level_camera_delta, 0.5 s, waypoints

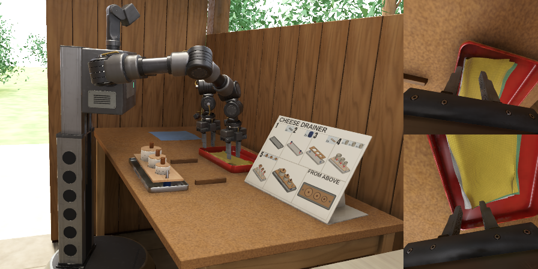R 163 397 1575, 7 100 4, 86 -9 50, 36. L 58 397 1760, 8 100 4, 86 -9 50, 36. Base. Camera 458, 1 19 98, 100 -6 0

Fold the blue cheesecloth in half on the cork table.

R506435504500500500500 L507435504500500500500
